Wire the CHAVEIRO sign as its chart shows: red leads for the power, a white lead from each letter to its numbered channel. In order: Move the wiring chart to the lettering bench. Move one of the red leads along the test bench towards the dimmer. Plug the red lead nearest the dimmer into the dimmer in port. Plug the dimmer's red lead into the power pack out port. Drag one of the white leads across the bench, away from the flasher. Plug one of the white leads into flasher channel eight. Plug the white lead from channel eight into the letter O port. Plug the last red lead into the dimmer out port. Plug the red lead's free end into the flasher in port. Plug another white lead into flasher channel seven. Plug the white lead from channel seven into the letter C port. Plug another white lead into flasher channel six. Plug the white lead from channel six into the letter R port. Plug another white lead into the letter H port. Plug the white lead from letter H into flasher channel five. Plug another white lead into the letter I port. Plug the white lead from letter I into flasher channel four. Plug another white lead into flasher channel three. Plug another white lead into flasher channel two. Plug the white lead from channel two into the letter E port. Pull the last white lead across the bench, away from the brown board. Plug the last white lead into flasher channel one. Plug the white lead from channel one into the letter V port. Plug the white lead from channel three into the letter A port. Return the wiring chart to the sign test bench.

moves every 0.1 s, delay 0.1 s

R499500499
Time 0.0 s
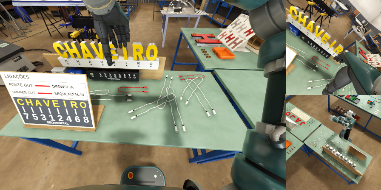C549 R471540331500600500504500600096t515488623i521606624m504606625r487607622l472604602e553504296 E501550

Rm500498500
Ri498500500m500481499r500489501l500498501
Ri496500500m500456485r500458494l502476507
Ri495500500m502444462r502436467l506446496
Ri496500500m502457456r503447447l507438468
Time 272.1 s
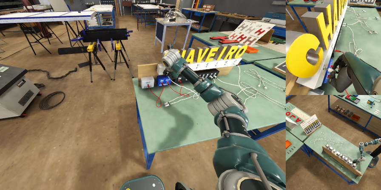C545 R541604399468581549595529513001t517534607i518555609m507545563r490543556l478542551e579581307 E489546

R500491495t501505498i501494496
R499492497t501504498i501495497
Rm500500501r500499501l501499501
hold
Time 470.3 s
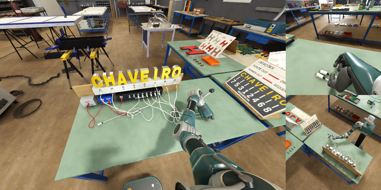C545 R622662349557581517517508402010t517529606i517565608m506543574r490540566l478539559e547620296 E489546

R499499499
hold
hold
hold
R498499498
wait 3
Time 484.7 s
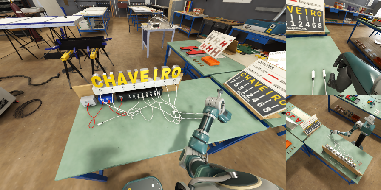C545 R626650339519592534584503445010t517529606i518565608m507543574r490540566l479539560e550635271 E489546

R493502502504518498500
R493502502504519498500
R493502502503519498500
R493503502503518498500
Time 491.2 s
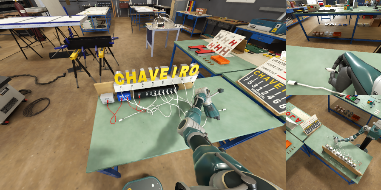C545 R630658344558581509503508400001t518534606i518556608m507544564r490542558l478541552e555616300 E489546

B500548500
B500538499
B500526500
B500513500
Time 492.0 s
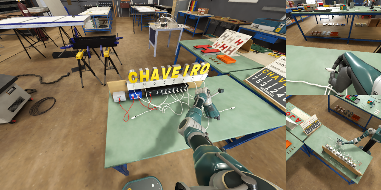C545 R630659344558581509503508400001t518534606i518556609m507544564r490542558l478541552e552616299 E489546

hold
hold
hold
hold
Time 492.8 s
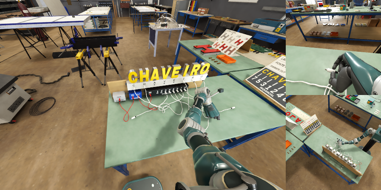C545 R629657344558581509504508400001t516534607i519556608m507544565r490542558l478541552e552616299 E489546

R483465504498488499500
R477469507498484499500t501505498
R473476509497482499500t501505497i501494496m500501499r500501499
R470480510497482498500t501506497m500501498l500501499
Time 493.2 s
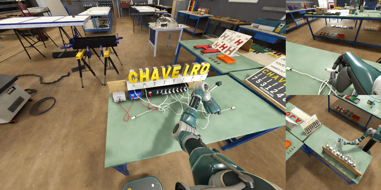C545 R622644348555581519524506403001t516534607i519556608m507544565r490542558l478541552e545620297 E489546

R469484511498482498500t501507497i501493496r500501498
R468487512498482498500t501505498i501495497
R467490512498482498500t501504498i501496497
R466492513498482498500m500499501r500500501
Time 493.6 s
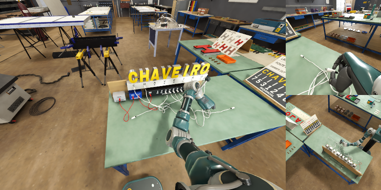C545 R609638354550581530549502413002t517534607i519556608m507545563r490543556l478542551e537625292 E489546

R466494513498482498500i501496498l501499501
R466496513498482498500
R465497514498481498500
R465498514498481498500
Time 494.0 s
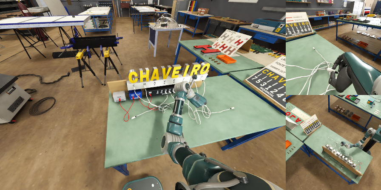C545 R594635361543581540571498429001t517534607i519556608m507544564r490542557l479541552e530629288 E489546

R465500514499482498500
R466501514499482498500e502507488
R465503515499482498500e514508488
R466504515500481498500m500500501e521507489
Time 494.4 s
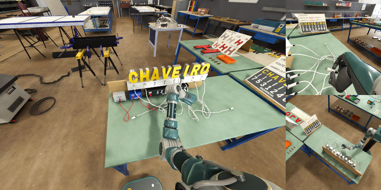C545 R579636368533581549587494451001t517534607i519556608m507544564r490542557l479541552e527632282 E489546

R465506515500481498500t501505497i501495497m500501500e524505491
R465508516499481498500t501506497i501494497m500501499r500500499l500501499e525503494
R466510516499482498500t501507497i501493496e526501497
R466512517500482498500t500507496r500501499e527499499
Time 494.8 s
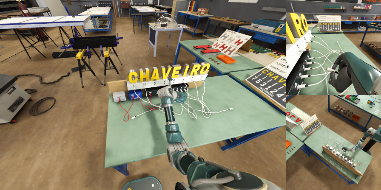C545 R564639376521581555597491477002t518534607i519556608m507545564r490542557l478541552e536634278 E489546

R467515517500481498500t500508496i501492495m500500499r500501499e523498500
R469518517500481498500e513499499
R472521517501483498500e505500499
R475524517501485498500
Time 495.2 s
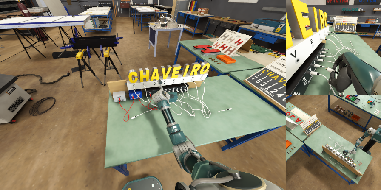C545 R550646384508580559599487504002t517534607i519556608m507545563r490543556l478542551e544634278 E489546

R482527515500489499500
R488526513500494500500e502496506
R494516507e504496506
hold
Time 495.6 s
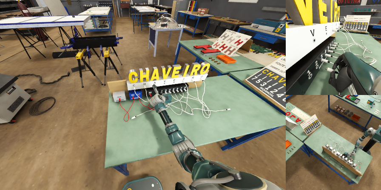C545 R543658391502580559597485517002t517534607i519556608m507545563r490543556l478542551e544633279 E489546

Rt501507496i502493496
Rt500505497i501495497
Rt500504498i501496498m500500501
R499499501r500499501
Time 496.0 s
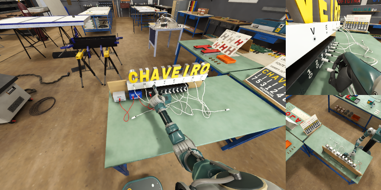C545 R543658391501580560597486517002t517534607i519556608m507545563r490543556l478542551e545633279 E489546

R499498505498499499500m500499502l500499501
R498497510496499499500
R497497513496499499500
R496498513497499499500
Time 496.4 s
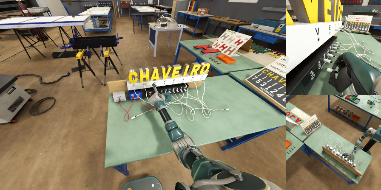C545 R543657394501582557597486519001t517534607i519556608m507544565r490542557l478541552e544631282 E489546

R497499509
R498499506499500500500
R498498505
R498499504
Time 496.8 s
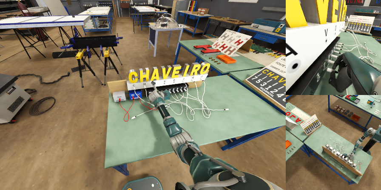C545 R542657399501584554597485520001t517534607i519556608m507544565r490542557l478541552e542629287 E489546

R498499502
hold
Ri501495497l501500500
Rt502505498i501494497m500501499
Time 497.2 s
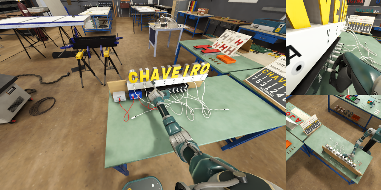C545 R542657400501584554597486520001t517534606i519556608m507544565r490542557l478541552e541628288 E489546

R499499500500501500500t502508496i501491495
R497499500500505500500t503514492i503486490e500494508
R497499500500508500500t504521487i505480485e499491513
R498499501t504522486i505480484r500501499
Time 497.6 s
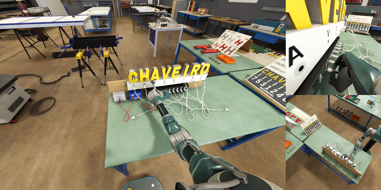C545 R541657400504584554598486515001t517534607i518556608m507545564r490542557l479541552e541627290 E489546

R498498503500502500500t504523486i505479484m500500499l500501499
R498498504
R498498505
R498498505500500500500
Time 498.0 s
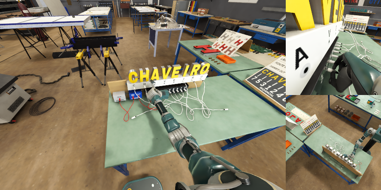C545 R541657401506584554598486512001t517534607i519556608m507545563r490543557l478542551e540625293 E489546

hold
hold
hold
R498499504
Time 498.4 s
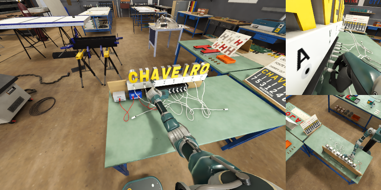C545 R541657401506584553598486512001t516534607i519556608m507545563r490543556l478542551e540625294 E489546

R498499506
R498499507
R497498507
R497498507
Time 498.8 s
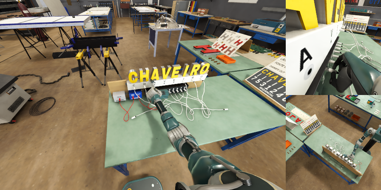C545 R541657402506584553598486512001t515534607i519556608m507545563r490543556l478542551e539624294 E489546

R497498507
hold
hold
hold
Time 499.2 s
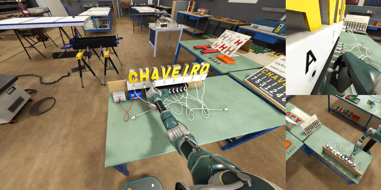C545 R540657404506584553598486512001t514535606i519556609m507545563r490543556l478542551e539623296 E489546

hold
R498498502
R499498500
R499499499
R500499498t506517490i504483488
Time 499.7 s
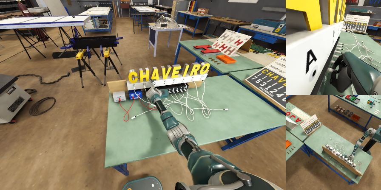C545 R541657403506584553598486512000t514535606i519556609m507545563r490543556l478542551e539623295 E489546

Rt502506497i501494496
R499499498t500499500i500501500
Rt500498500
R500499498t500497500i500502500
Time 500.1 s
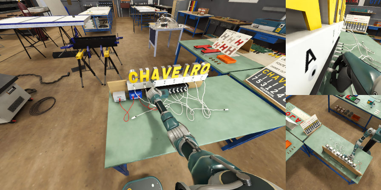C545 R541657402506584554598486512001t514535606i518557609m507545563r490543556l478542551e539624294 E489546

Rt500496501i500503500
Rt500494501i499508499m500499502r500499501l500499501
Rt501495500m500499505r500498504l500500503
Rt502498500m500498507l500498505
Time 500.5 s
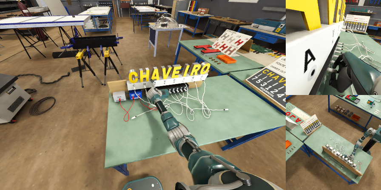C545 R541657402506584554598486512007t514531606i518561609m507545563r490543557l478542551e539624293 E489546

Rm500499507r500498504l500499503
Rt502501500m499500506r500499505l501497504
R499499498l501499503
Rt501500500r500501503l501499503
